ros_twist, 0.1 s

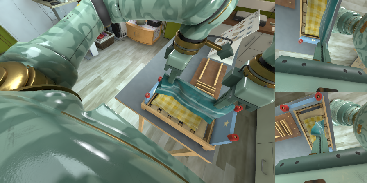R 357 -76 276, -1 -1 -100, -100 0 1, 2. L 358 85 278, 0 0 -100, -100 -2 0, 3. Base. Head 37 56. Camera 97 43 544, 44 34 -83, 60 -80 0

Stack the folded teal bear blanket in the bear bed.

right_twist: {linear: {x: -0.028, y: -0.009, z: -0.077}, angular: {x: 0.00, y: 0.00, z: 0.00}}
right_gripper: {position: 0.004}
left_twist: {linear: {x: -0.023, y: -0.009, z: -0.088}, angular: {x: 0.00, y: 0.00, z: 0.00}}
left_gripper: {position: 0.004}
cmd_vel: {linear: {x: 0.000, y: 0.000}, angular: {z: 0.00}}
head: {pan: 0.00, tilt: 0.00}
